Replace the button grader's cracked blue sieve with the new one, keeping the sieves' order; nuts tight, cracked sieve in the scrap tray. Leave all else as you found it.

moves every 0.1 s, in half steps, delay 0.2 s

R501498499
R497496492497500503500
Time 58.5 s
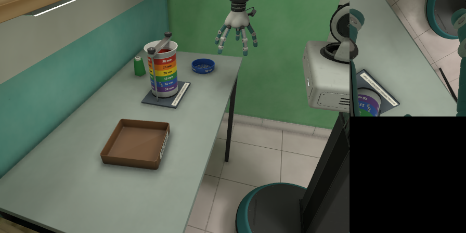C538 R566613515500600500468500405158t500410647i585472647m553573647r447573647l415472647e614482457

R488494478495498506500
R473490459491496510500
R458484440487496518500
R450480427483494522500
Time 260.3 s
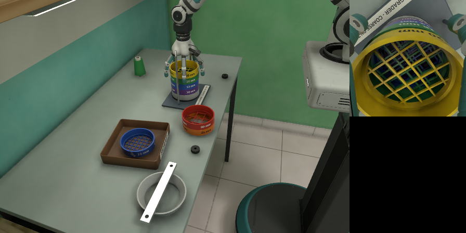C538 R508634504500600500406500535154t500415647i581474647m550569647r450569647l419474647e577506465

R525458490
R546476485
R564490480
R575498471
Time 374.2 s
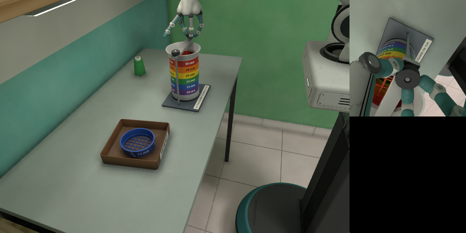C538 R516601525500600500564500423029t500477647i613463629m513518647r486519647l388464629e590497468

R503498500500598500500i494502505r504492496l506502505
R503496500500604500500t500509496i494502505m494494497r504492496l506502505
R503496500500606500500i494502505l506502505
R503498500500606500500i494502504l506502504
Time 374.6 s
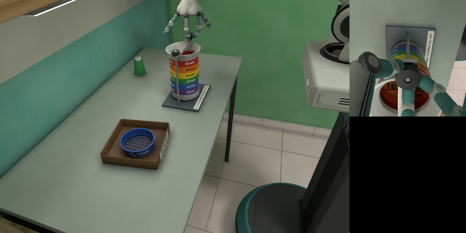C538 R516601525500600500522500403027t500479646i607465633m513517646r488518646l393465634e590497468

R503498500501604501500i494502504m495494496l506502504
R503498500501604501500i494502504l505501503
R503498500500606500500i493502504l506502503
R503498500499606501500i493502504
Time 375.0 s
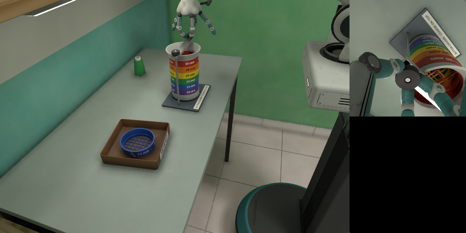C538 R516601525500600500446500416026t500479646i600467639m513517646r487518646l401468640e590497468

R503498500499606501500i493502504r504492496l504502502
R503496500500606500500i495502503l505502502
R501498499500606500500
R501498499500604500500
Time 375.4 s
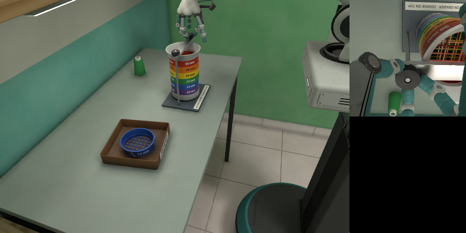C538 R516601525500600500400500490026t500479646i592470644m513517646r487518646l407470643e590497468

R503496500500604500500
R503498500500606500500
R503498500501606501500
R503498500501606501500
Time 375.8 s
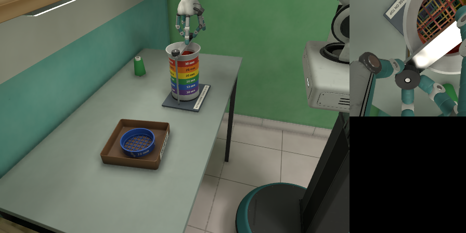C538 R516601525500600500417500556026t500479646i590471645m512517646r487518646l410471644e590497468

R503498500500606500500
R503498500499604501500
R503498500499604501500
R503496500500606500500
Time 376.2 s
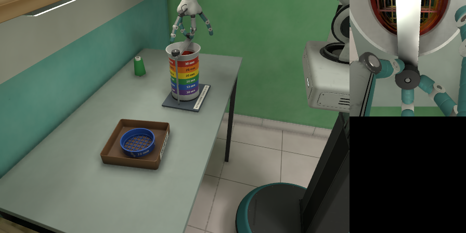C538 R516601525500600500483500599026t500479646i590471645m513517646r487518646l410471644e590497468

R501498499500606500500
R501498499501606501500
R503496500501606501500
R503498500500604500500
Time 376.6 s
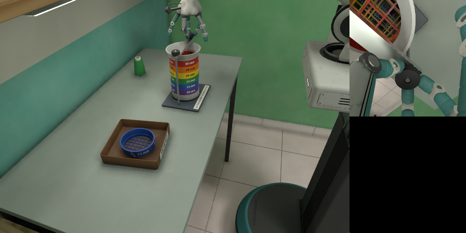C538 R516601525500600500566500575026t500479646i590471645m512517646r487518646l410471644e590497468

R503498500500604500500
R503498500500606500500
R501498499500606500500
R501498499500592500500
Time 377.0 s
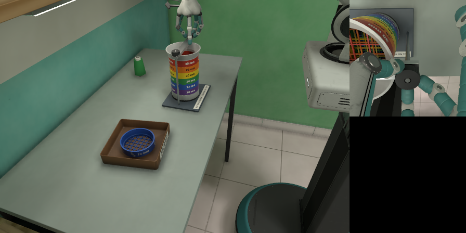C538 R516601525500600500600500505026t500479646i590471645m512517646r487518646l410471644e590497468

R503498500500552500500
R503498500500516500500
hold
hold
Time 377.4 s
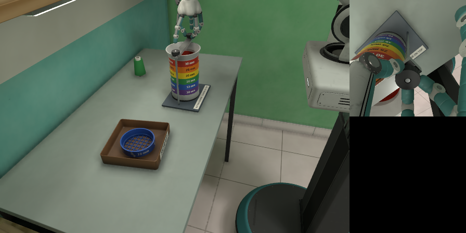C538 R516601525500600500589500455026t500479646i590471645m512517646r487518646l410471644e590497468

Rt500506497m496496498r503494497
R503496500500498500500t500501499m499499499r501499499
R503496500500492500500t500499500m501500500r500501500
R503498500500482500500m501501500r500501500
R503498500500448500500t500499500r500501500
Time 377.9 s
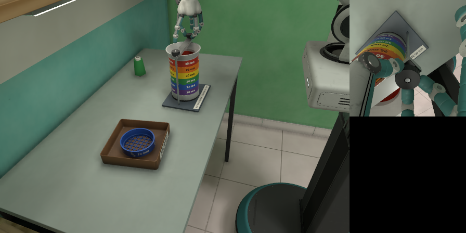C538 R516601525500600500589500455028t500478646i590471645m513517646r487518646l410471644e590497468

R503498500500414500500m501501500r499501500
R501498499500398500500t500496500i502500499m502503500r498503500l498499499
R503498497500396500500t500494500i510497494m503505500r497504500l490497495
R503498500500394500500t500495500i513496492l487496493
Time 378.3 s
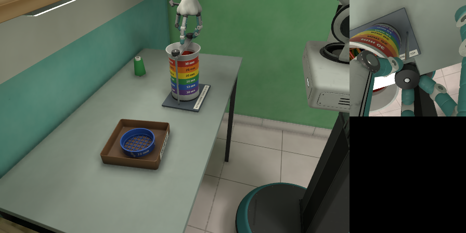C538 R516601525500600500599500510032t500476646i590471645m514519646r486520646l410471644e590497468

R503498500500394500500i513495492l484495490
R503500500500396500500i511496492l487495490
R503498500500396500500i510497493l490496492
R503498500500394500500i508497493
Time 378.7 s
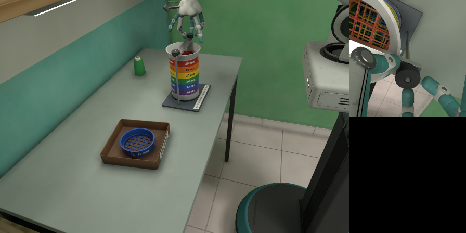C538 R516601525500600500570499572041t500471646i603467637m516523646r483523647l395466636e590497468

R503498500500394500500
R503498500500396500500l499500499
R501498499500396500500
R501498499499394499500
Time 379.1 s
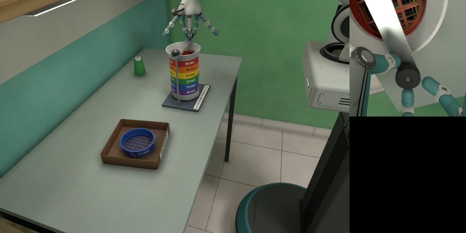C538 R517601525500600501488499599042t500471646i612463630m517523646r483523647l388463630e590497468

R503498500499394499500
R503500500500396500500l498499498
R503498500500396500500
R501498499500394500500
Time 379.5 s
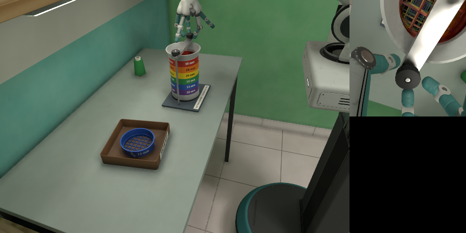C538 R516601525500600500427500568042t500471646i612463629m517523646r483523647l389464631e590497468

R503498500500394500500l499500499
R503498500500396500500
R503498500500396500500
R501498499500396500500l498499498
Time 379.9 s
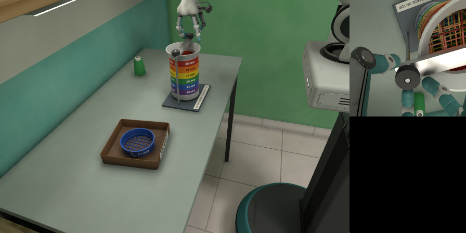C538 R516601525500600500401500485042t500471646i612463629m517523646r483523647l388464630e590497468

R501498499500396500500
R503498500500394500500l498499498
R503498500500394500500
R503498500500396500500
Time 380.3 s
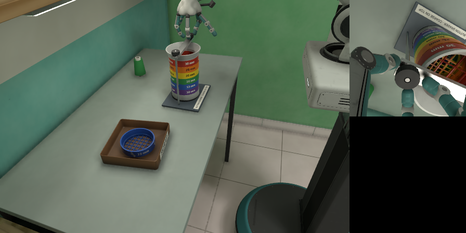C538 R516601525500600500441500419042t500471646i612463629m517523646r483523647l387463629e590497468

R503498500500396500500
R503498500500394500500
R503498500500394500500
R501498499500396500500
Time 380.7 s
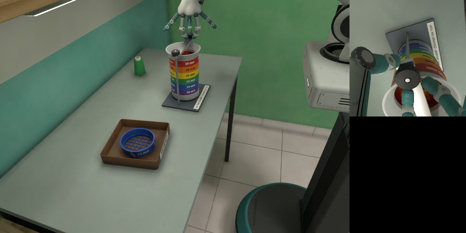C538 R516601525500600500507500400042t500471646i612463629m517523646r483523647l387463629e590497468

R501498499500424500500
R503498500501466501500
hold
R503498500500500500500
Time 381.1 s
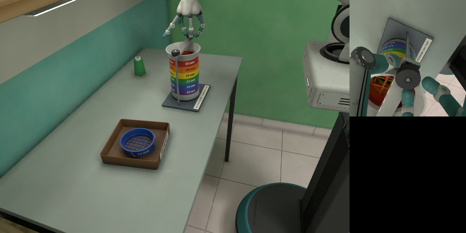C538 R516601525501600500565500424042t500471646i612463629m517523646r483523647l387463629e590497468

hold
Rm501500500
Rt500503500m499498500r502497500
R504498498t500507500m496495500r503496500
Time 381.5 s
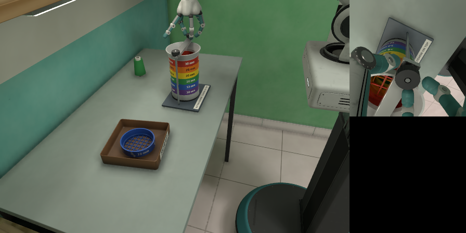C538 R516601525500600500566500425042t500471646i612463629m517523646r483523647l387463629e590497468

R504498498499502501500t500504500r503496500
Rt500505500r503496500
R503498500500504500500t500505500m498496500r503496500
R503498500500508500500t500502499m500499499r501498499l501500501
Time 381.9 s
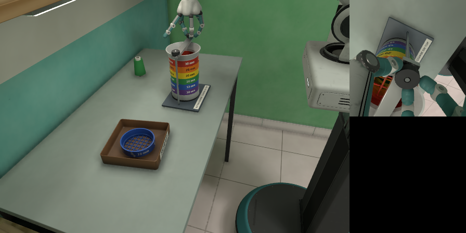C538 R517601525500600500565500424032t500476646i612463629m514519646r486520647l387463629e590497468

R501500499500534500500t500505496i496502503m497496497r502496497l503501502
R503500500500572500500t500509495i494502505m495493496r504494496l506502505
R503498500500596500500t500510495i494502505r504494496l506502505
R503496500500602500500i494502505l506502505
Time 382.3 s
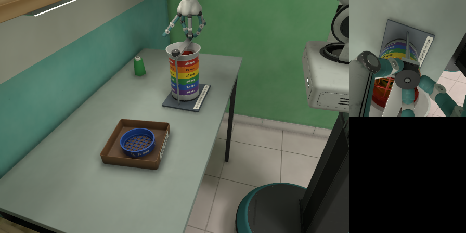C538 R516601525500600500549500413028t500478646i610464631m513518645r488517646l389464631e590497468

R503496500500604500500i494502505r504494497l506502505
R503498500500604500500i494502504l506502505
R503498500500604500500i494502504l506502504
R503498500500604500500i494502504l506502504
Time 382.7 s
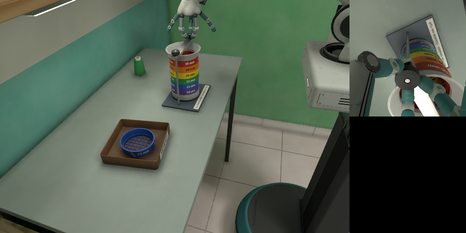C538 R516601525500600500474500403027t500478646i603466637m512518646r488517646l396466637e590497468

R503498500500604500500i493502504l505502503
R503498500500602500500i493502504l506502503
R503498500500602500500i493502504l505502503
R503498500500604500500t500508496i495502503m495493496l505502503
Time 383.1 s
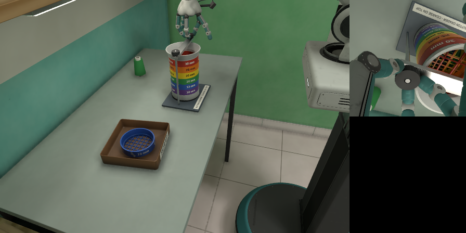C538 R516602525500600500409500458027t500479645i594469642m512518646r488518646l404469642e590497468

R503498500500604500500
R503498500500604500500
R503498500500604500500
R503498500500604500500
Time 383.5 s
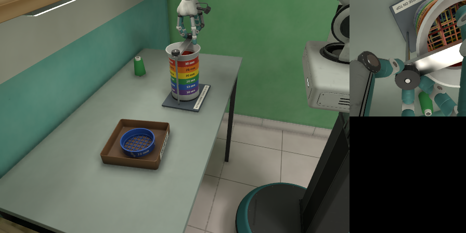C538 R516602525500600500403500525027t500479645i590471645m512518646r488517646l409470644e590497468

R503498500500604500500
R503498500500602500500
R503498500500602500500
R503498500500604500500
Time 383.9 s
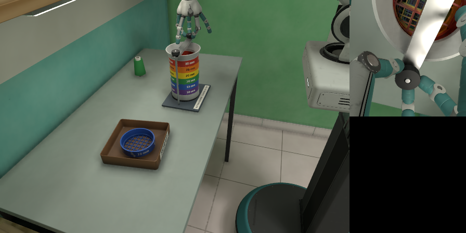C538 R516602525500600500449500586027t500478646i590471645m512518646r488517646l409470645e590497468

R503496500500604500500
R503496500500576500500
R503498500501534501500
hold
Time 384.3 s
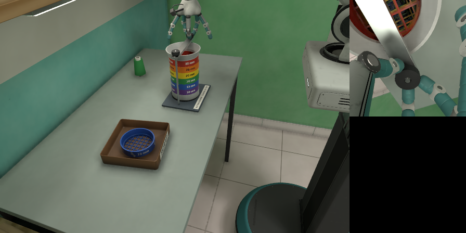C538 R516602525500600500522500598027t500478646i590471645m513517646r488517646l409470645e590497468

R503496500500500500500
Rr502494497
hold
Rt500504498m498497498r501497498
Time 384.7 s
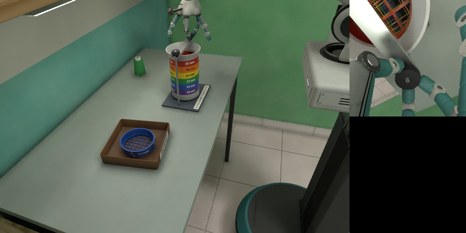C538 R516602525500600500530500596027t500478646i589471645m513517646r488517646l409470645e590497468

Rt500499500m501500500r501500500
R503498500500496500500r500501500
R503496500500490500500m500501500
R503496500500462500500t500499500m500501500r499501500
R503498500500426500500m501502500r499502500
R504500498500404500500t500496500m502503500r497503500
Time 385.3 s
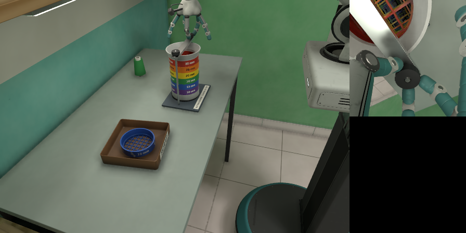C538 R516601525500600500523500597030t500476646i589471645m514519646r488518646l409470645e590497468

R503498497500398500500i507498497m502503500r497504500l494498496
R501498499500396500500t500497500i513496492m502503500r497503500l487496492
R503498500500396500500i513496492r498502501l484495490
R503500500500396500500t500499501i512496492m501502501r498501501l487496491
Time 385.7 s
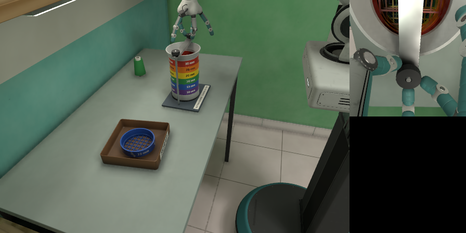C538 R517601525500600500462500593036t500473646i591470644m515521646r486521646l408470644e590497468

R503498500500396500500i511496491l491497492
R501498499500396500500i508497493l494498495
R501498499500396500500
R503498500500396500500i503499497l498499498
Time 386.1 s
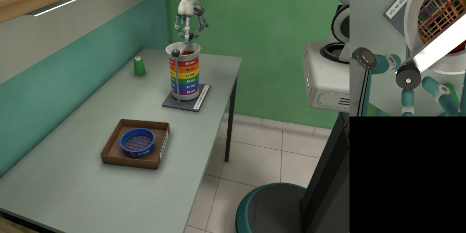C538 R517601525500600500408500538041t500471647i607465634m517523647r483523647l392465633e590497468

R503498500500396500500
R503498500500404500500l499500499
R503498500500440500500
hold
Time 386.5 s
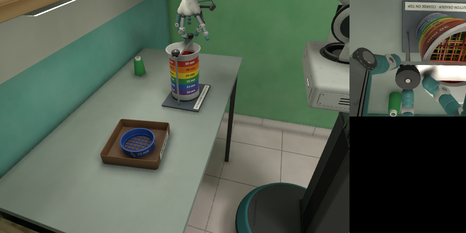C538 R517601525500600500408500462041t500471647i612464630m517524647r483523647l388464630e590497468

hold
hold
R501498499t500504500m498496500r502497500
Rt500506500m497495500r503496500
